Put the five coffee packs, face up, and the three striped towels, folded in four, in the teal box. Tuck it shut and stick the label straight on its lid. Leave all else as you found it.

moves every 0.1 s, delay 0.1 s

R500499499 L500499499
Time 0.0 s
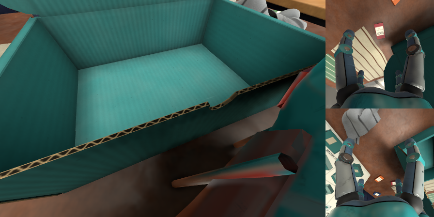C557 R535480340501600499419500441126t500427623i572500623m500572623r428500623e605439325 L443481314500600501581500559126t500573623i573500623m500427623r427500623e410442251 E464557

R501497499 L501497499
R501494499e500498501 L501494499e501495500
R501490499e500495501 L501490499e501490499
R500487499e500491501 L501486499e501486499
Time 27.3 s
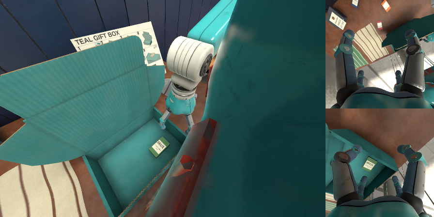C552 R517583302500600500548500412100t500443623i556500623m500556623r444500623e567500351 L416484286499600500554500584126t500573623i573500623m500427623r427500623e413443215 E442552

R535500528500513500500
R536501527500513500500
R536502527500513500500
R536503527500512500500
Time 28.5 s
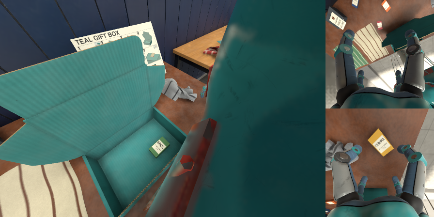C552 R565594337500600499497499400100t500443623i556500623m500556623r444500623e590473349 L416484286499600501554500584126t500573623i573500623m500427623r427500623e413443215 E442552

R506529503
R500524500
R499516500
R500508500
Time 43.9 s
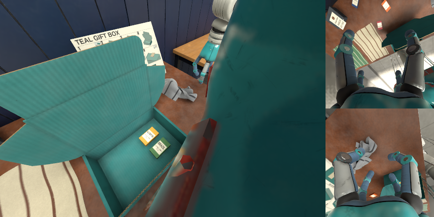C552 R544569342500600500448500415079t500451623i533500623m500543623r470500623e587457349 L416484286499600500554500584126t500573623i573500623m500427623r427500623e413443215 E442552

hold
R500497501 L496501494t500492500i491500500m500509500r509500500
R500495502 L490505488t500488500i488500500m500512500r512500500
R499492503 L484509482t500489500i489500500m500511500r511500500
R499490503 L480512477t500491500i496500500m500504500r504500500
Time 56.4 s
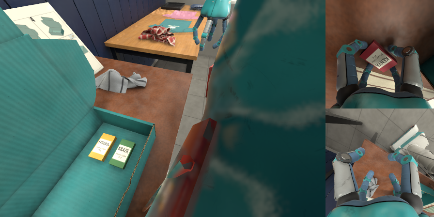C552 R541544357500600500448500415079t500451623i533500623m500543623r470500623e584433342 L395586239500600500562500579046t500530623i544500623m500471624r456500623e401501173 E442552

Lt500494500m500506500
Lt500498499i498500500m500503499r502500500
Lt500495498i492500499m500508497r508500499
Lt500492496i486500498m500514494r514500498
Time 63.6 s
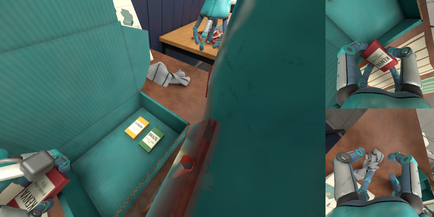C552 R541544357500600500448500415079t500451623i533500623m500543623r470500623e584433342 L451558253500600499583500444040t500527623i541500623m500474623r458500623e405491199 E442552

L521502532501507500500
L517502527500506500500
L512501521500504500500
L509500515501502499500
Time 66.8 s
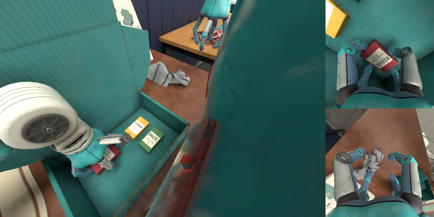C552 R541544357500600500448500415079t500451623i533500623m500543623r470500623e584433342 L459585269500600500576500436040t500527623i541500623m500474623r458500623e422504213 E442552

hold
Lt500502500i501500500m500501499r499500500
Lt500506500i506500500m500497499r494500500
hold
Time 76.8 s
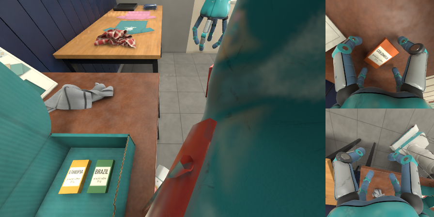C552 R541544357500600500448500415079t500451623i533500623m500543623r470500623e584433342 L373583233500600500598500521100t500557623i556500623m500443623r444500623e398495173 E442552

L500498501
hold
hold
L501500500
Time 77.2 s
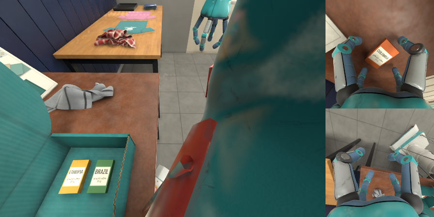C552 R541544357500600500448500415079t500451623i533500623m500543623r470500623e584433342 L373582233500600500598500521100t500557623i556500623m500443623r444500623e398495174 E442552

L501502500
L501503499
L500504499
L500504499
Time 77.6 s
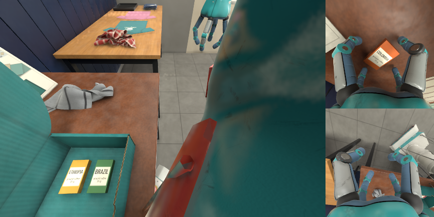C552 R541544357500600500448500415079t500451623i533500623m500543623r470500623e584433342 L373584233500600500598500521100t500557623i556500623m500443623r444500623e399496174 E442552

L501503500
L501503500
L500504500
L500504499
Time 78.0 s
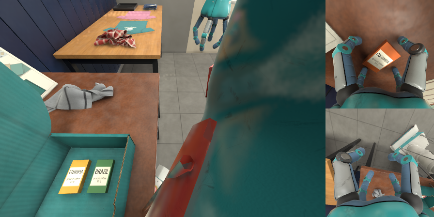C552 R541544357500600500448500415079t500451623i533500623m500543623r470500623e584433342 L373586233500600500598500521100t500557623i556500623m500444623r444500623e399497175 E442552

L501499499
hold
hold
L500498500
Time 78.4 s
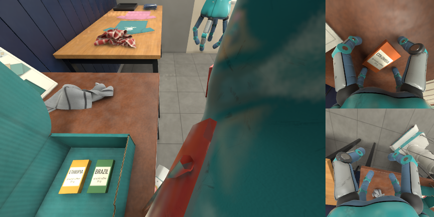C552 R541544357500600500448500415079t500451623i533500623m500543623r470500623e584433342 L373586233500600500598500521100t500557623i557500623m500443623r444500623e399497175 E442552

hold
hold
Lt500494500i495500500m500505500r505500500
hold
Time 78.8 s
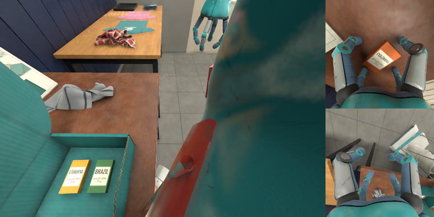C552 R541544357500600500448500415079t500451623i533500623m500543623r470500623e584433342 L373586233500600500598500521098t500555623i556500623m500444623r444500623e399497175 E442552

Li495500500r505500500
Li495500500m500505500r505500500
Li495500500m500505500r505500500
Lt500499500i495500500m500505500r505500500
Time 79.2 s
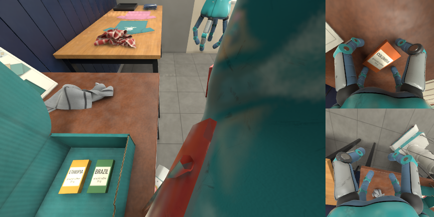C552 R541544357500600500448500415079t500451623i533500623m500543623r470500623e584433342 L373586233500600500598500521088t500551623i549500623m500450623r451500623e399497175 E442552

Lt500497500i495500500m500505500r505500500
Lt500497500i495500500m500505500r505500500
Lt500497500i495500500m500505500r505500500
Lt500497500i495500500m500505500r505500500
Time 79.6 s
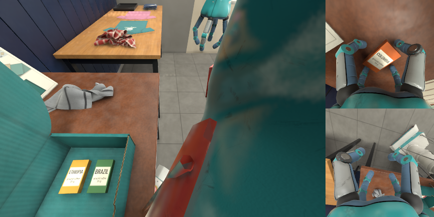C552 R541544357500600500448500415079t500451623i533500623m500543623r470500623e584433342 L373586233500600500598500521079t500548623i544500623m500455623r456500623e399497175 E442552

Lt500496500i495500500m500505500r505500500
Lt500496500i495500500m500505500r505500500
Lt500495500i495500500m500505500r505500500
Lt500500499i495500500m500501500r505500500
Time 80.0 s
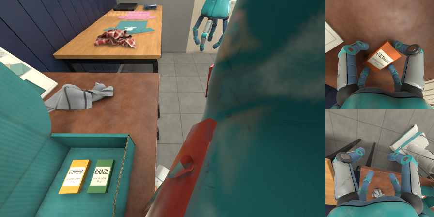C552 R541544357500600500448500415079t500451623i533500623m500543623r470500623e584433342 L373586233500600500598500521072t500545624i538500623m500459623r462500623e399497175 E442552

Lt500501500i495500500r505500500
Li495500500r505500500
Li495500500r505500500
Li495500500r505500500
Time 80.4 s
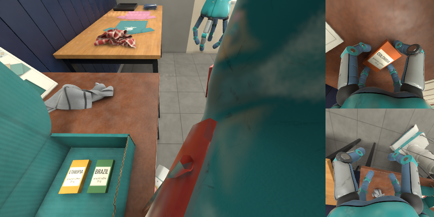C552 R541544357500600500448500415079t500451623i533500623m500543623r470500623e584433342 L373586233500600500598500521074t500546623i533500623m500459623r467500623e399497175 E442552

Li495500500r505500500
Li495500500r505500500
Li495500500r501500500
Li495500500r499500500
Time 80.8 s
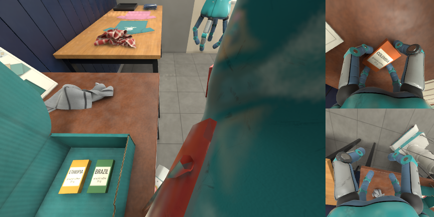C552 R541544357500600500448500415079t500451623i533500623m500543623r470500623e584433342 L373586233500600500598500521074t500546623i528500623m500459623r471500624e399497175 E442552

Lt500498500i497500499m500504500r504500499
Lt500494499i493500497m500509498r511500496
Lt500490498i489500495m500514497r516500494
Lt500490498i488500495m500514497
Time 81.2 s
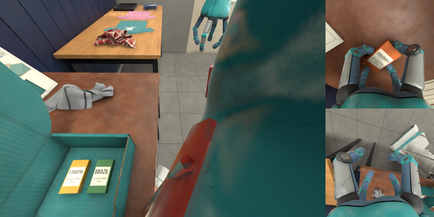C552 R541544357500600500448500415079t500451623i533500623m500543623r470500623e584433342 L373586233500600500598500521071t500545623i526500623m500461623r472500623e399497175 E442552

hold
Lt500491499
hold
hold
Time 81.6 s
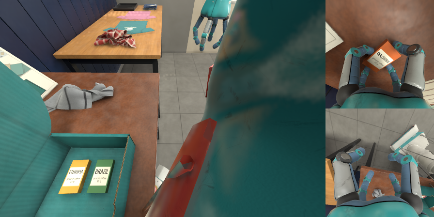C552 R541544357500600500448500415079t500451623i533500623m500543623r470500623e584433342 L373586233500600500598500521070t500544623i526500622m500461623r472500623e399497175 E442552

L501492500
L501484499
L500476498
L501471497500499500500
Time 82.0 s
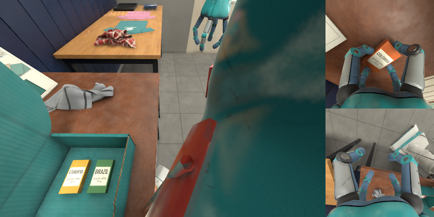C552 R541544357500600500448500415079t500451623i533500623m500543623r470500623e584433342 L373580233500600500598500521070t500544623i526500622m500461623r472500623e398493172 E442552

L502466495500497500500
L504464492500496500500
L505466491500494500500
L505472490499493500500
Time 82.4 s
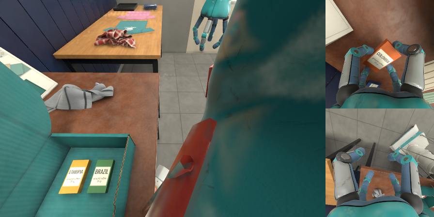C552 R541544357500600500448500415079t500451623i533500623m500543623r470500623e584433342 L374565230500600500596500528070t500544623i526500622m500461623r472500623e395485165 E442552

L504479492499494500500
L504485494500496500500
L503492496
L501497498500499500500
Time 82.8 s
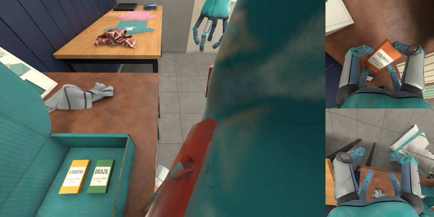C552 R541544357500600500448500415079t500451623i533500623m500543623r470500623e584433342 L376559227499600500594501534070t500544623i526500622m500461623r472500623e394481161 E442552

hold
hold
hold
hold
B500500506
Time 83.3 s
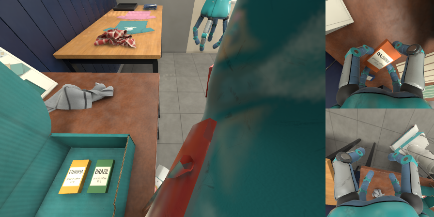C552 R541544357500600500448500415079t500451623i533500623m500543623r470500623e584433342 L376559227499600500594501534070t500544623i526500622m500461623r472500623e394481161 E442552

B500500517
B500500530
R500499499 B500501542
L500499499 B500502551
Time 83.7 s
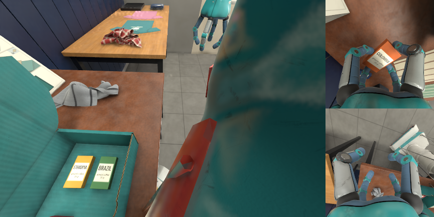C552 R541544357500600500448500415079t500451623i533500623m500543623r470500623e583433342 L376559227499600500594501534070t500544623i526500622m500461623r472500623e394481161 E442552

R499499500 B500503560
R499498500 L500499499m499513497r514500496 B500504568
Lm499513497 B500506573
R500499500 Lm499513497 B501508575
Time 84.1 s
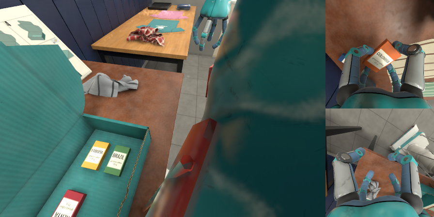C552 R541544357500600500448500415079t500451623i533500623m500543623r470500623e584433342 L376559226499600500594501534070t500544623i526500622m500461623r472500623e394481161 E442552

Li489500496m499513497 B501510575
R499499500 L499499499m499513497 B500512574
Lm499513497 B499514569
Lm498513497 B498517562
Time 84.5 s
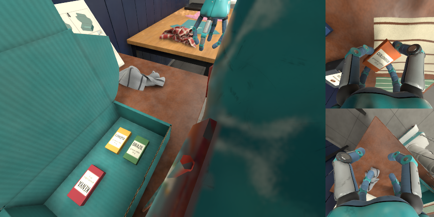C552 R541544357500600500448500415079t500451623i533500623m500543623r470500623e584433342 L376559226499600500594501534070t500544623i526500622m500461623r472500623e394481160 E442552

L501499501m498513497 B498519555
Lm498513497 B498521551
Lm498513497 B498522542
Lm498513497 B498524533
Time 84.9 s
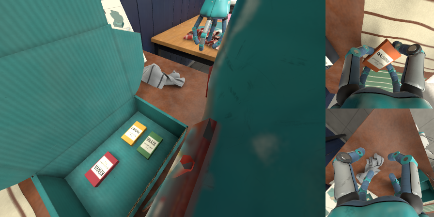C552 R541544357500600500448500415079t500451623i533500623m500543623r470500623e584433342 L376559226499600500594501534070t500544623i526500622m500461623r472500623e394481160 E442552

R502499499 Lm498513497 B498525523
R502499499 Lm498513497
L501498500m498513497
Li489501496m498513497r514501495
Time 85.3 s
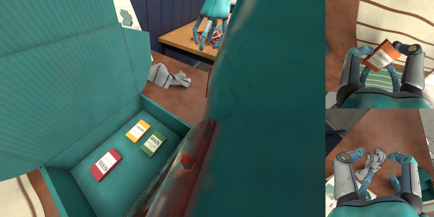C552 R541544356500600500448500415079t500451623i533500623m500543623r470500623e584433342 L376559226499600500594501534070t500544623i526500622m500461623r472500623e394481160 E442552

Li489501496m498513497r514501495
Li489501496m498513497r514501495
Li489501496m498513497r514501495
Li489501496m498513497r514501495
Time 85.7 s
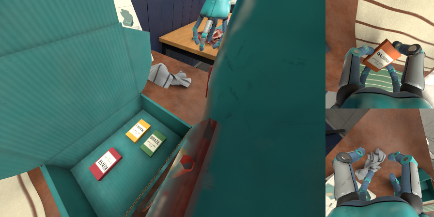C552 R541544356500600500448500415079t500451623i533500623m500543623r470500623e584433342 L376559227499600500594501534070t500544623i526500622m500461623r472500623e394481161 E442552

Li489501496m498513497r514501495
Li489501496m498513497r514501495
Li489501496m498513497r514501495
L502499499i489501496m498513497r514501495 B500500500
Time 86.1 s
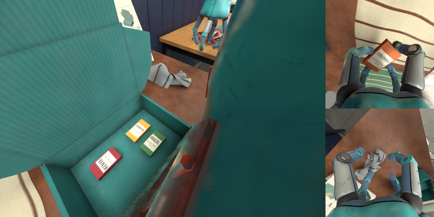C552 R541544357500600500448500415079t500451623i533500623m500543623r470500623e584433342 L376559227499600500594501534070t500544623i526500622m500461623r472500623e394481161 E442552

L508498496500498500500i489501496m498513497r514501495
L515497490500495500500i489501496m498513497r514501495
R503499499 L522496494500494500500i489501496m498513497r514501495
R503499500500501500500 L528497493500493500500i489501496m498513497r514501495
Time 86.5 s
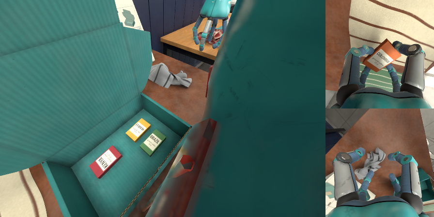C552 R541544356500600500448500415079t500451623i533500623m500543623r470500623e584433342 L382559224499600500592501540070t500544623i526500622m500461623r472500623e394480157 E442552

L537496490500491500500i489501496m498513497r514501495
L543495486500489500500i489501497m498513498r514501495
R499499499 L544495488500489500500i489501497m498513498r514501495
R497500501500499500500 L543497492500489499500i489501496m498513497r514501495
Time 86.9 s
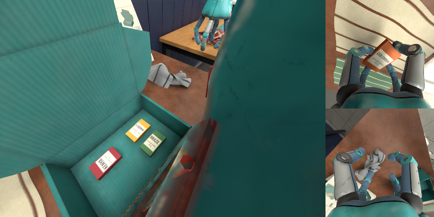C552 R542544356500600500447500415079t500451623i533500623m500543623r470500623e583432342 L399557220499600500585500553070t500544623i526500623m500461623r473500623e395480151 E442552

R498499501 L543497497499489499500i489501496m498513497r514501495
R499498500 L545497500499489500500i489501496m498513497r514501495
L545498505500490500500i489501496m498513497r514501495
R501499500 L543499510500491500500i489501496m498513497r514501495
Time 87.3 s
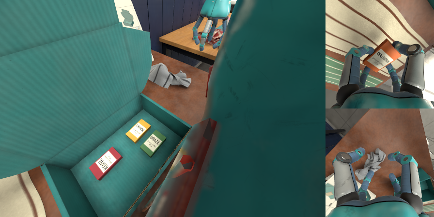C552 R541544356500600500448500415079t500451623i533500623m500543623r470500623e584433342 L418557220500600500575500566070t500544623i526500623m500461623r473500623e395484154 E442552

L541499514500492500500i489501496m498513497r514501495
L541499517500493500500i489501496m498513497r514501495
L540499520500493500500i489501496m498513497r514501495
L539499522500494500500i489501496m498513497r514501495
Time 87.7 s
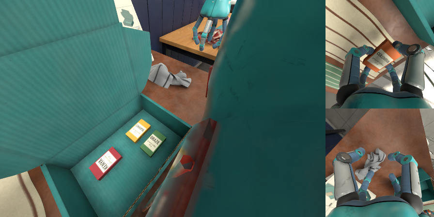C552 R541544357500600500448500415079t500451623i533500623m500543623r470500623e584433342 L437557227500600500567500574070t500544623i526500623m500461623r473500623e397492167 E442552

L538499523500496500500i489501496m498513497r515501495
L536499525i489501496m498513497r515501495
L535500526i489501496m498513497r515501495
L535502527i489501496m498513497r514501495
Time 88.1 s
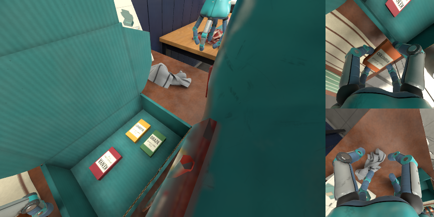C552 R541544357500600500448500415079t500451623i533500623m500543623r470500623e584433342 L453557238500600500564500577070t500544623i526500623m500461623r473500623e403500185 E442552

L535503528i489501496m498513497r514501495
L533504528i489501496m498513497r514501495
L528504525i489501496m498513497r514501495
L523504521i489501496m498513497r514501495
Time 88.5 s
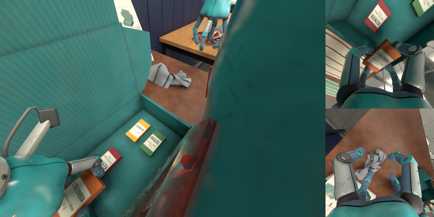C552 R541544357500600500448500415079t500451623i533500623m500543623r470500623e584433342 L467559250500600500564500577070t500544623i526500623m500461623r473500623e413504202 E442552

L518503517i489501496m498513497r514501495
L512501512i489501496m498513497r514501495
L506500506i489501496m498513497r515501495
Li489501496m498513497r515501495
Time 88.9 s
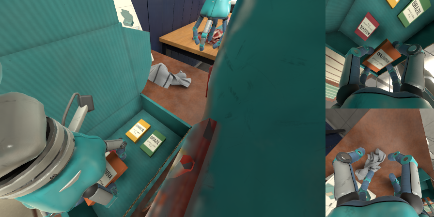C552 R541544357500600500448500415079t500451623i533500623m500543623r470500623e584433342 L473560255500600500564500577070t500544623i526500623m500461623r473500623e418505208 E442552

Li489501496m498513497r514501495
Li489501496m498513497r514501495
Li489501496m498513497r514501495
Li489501496m498513497r515501495
Li489501496m498513497r515501495
Lt500490499i489501496m497513497r514501495
L500500500i489501496m497513497r514501495
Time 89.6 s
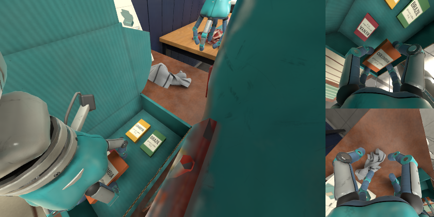C552 R541544357500600500448500415079t500451623i533500623m500543623r470500623e584433342 L473560255500600500564500577070t500544623i526500623m500461623r473500623e418505208 E442552

Li489501496m497513497r514501495
Li489501496m497513497r515501495
Li489501496m497513497r515501495
L501501499i489501496m497513497r514501495
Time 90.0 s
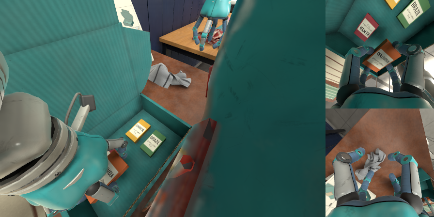C552 R541544357500600500448500415079t500451623i533500623m500543623r470500623e584433342 L473561256500600500564500577070t500544623i526500623m500461623r473500623e418505208 E442552

L501506499i489501496m497513497r514501495
L500513499i489501496m497513497r514501495
L500519499i489501497m497513498r515501495
L500524499i489501497m497513498r515501495
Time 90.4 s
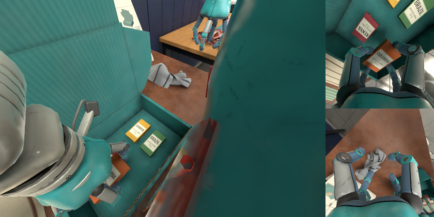C552 R541544357500600500448500415079t500451623i533500623m500543623r470500623e584433342 L473567255500600500564500577070t500544623i526500623m500461623r473500623e419508207 E442552

L501528499i489501496m497513497r514501495
L500527500i489501496m497513497r514501495
L500524500i489501496m497513497r514501495
L501519499i489501496m497513497r514501495
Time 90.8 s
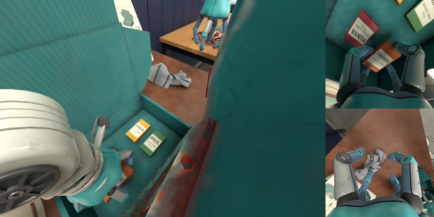C552 R541544357500600500448500415079t500451623i533500623m500543623r470500623e584433342 L472579255500600500564500577070t500544623i526500623m500461623r473500623e421512205 E442552

L501513500i489501496m497513497r514501495
L500508500i489501496m497513497r514501495
Li489501496m497513497r514501495
Li489501496m497513497r514501495
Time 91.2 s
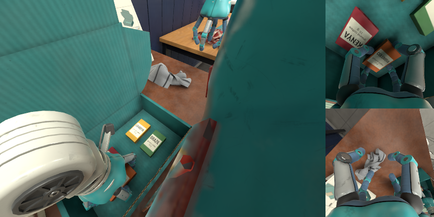C552 R541544357500600500448500415079t500451623i533500623m500543623r470500623e584433342 L473583255500600500564500576070t500544623i526500623m500461623r473500623e423514205 E442552

Li489501496m497513497r514501495
Li489501496m497513497r514501495
L500500499i489501496m497513497r514501495
L500502499i489501496m497513497r514501495
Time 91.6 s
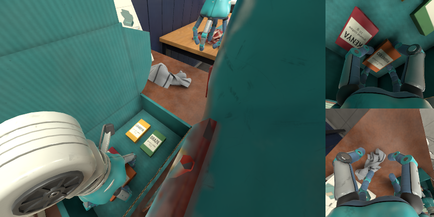C552 R541544357500600500448500415079t500451623i533500623m500543623r470500623e584433342 L472583255500600500564500577070t500544623i526500623m500461623r473500623e423514204 E442552

L501503500i489501496m497513497r514501495
L501504500i489502496m497513497r514501495
L500504500i489502496m497513497r514501495
L500498500i490502496m497513497r514502495
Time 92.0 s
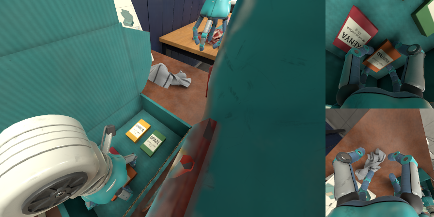C552 R541544357500600500448500415079t500451623i533500623m500543623r470500623e584433342 L473585255500600501564500576070t500544623i526500623m500461623r473500623e423515205 E442552

L500498499i490502496m497513497r514502495
Li490502496m497513497r514502495
Li489502497m497513498r514502495
Li489502497m497513498r514502495
